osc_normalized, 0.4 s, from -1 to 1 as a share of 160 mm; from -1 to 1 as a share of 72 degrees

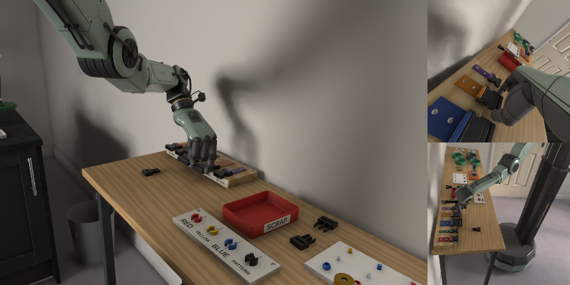R 602 202 44, -2 -1 -100, -7 -100 1, 25, tips 15 27 148, 19 87 150, 8 54 76, -14 51 67. Camera 9 -523 437, 63 71 -33, 75 -66 3

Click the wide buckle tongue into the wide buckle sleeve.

[-0.111, 0.001, 0.001, 0.001, -0.001, -0.006, 0.83, -0.009, 0.002, 0.000, 0.000, -0.008, -0.001, 0.000, 0.000, 0.000, 0.000, 0.000, 0.000]
